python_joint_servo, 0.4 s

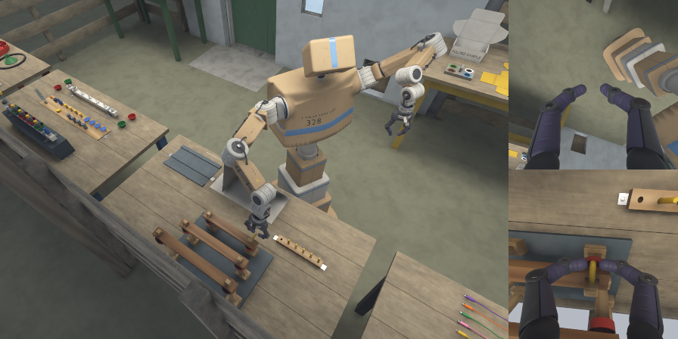R joints 104 56 -126 80 -71 7 82, 389 -515 985, -2 -10 -99, 85 51 -7, 16, tips 0 -17 130, 0 16 131. L joints 145 35 -117 126 -73 37 -127, 308 261 1204, 2 4 -100, -53 -85 -5, 20, tips 0 19 146, 0 -18 147. Torso joints 617. Base. Camera 925 -723 2200, -57 23 -79, 42 91 -4
right.servo_j([1.820, 0.973, -2.199, 1.389, -1.232, 0.121, 1.432])
right.gripper.move(0.016)
right.move_thumb(0.000, -0.017, 0.130)
right.move_index(0.000, 0.016, 0.131)
left.servo_j([2.529, 0.618, -2.048, 2.191, -1.277, 0.654, -2.221])
left.gripper.move(0.020)
left.move_thumb(0.000, 0.019, 0.146)
left.move_index(0.000, -0.018, 0.147)
torso.move(0.617)
base.move(0.000, 0.000, 0.000)

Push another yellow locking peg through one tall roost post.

right.servo_j([1.825, 0.992, -2.183, 1.467, -1.247, 0.092, 1.486])
right.gripper.move(0.017)
right.move_thumb(0.000, -0.018, 0.130)
left.servo_j([2.529, 0.617, -2.048, 2.190, -1.277, 0.654, -2.222])
left.gripper.move(0.021)
left.move_index(0.000, -0.019, 0.147)
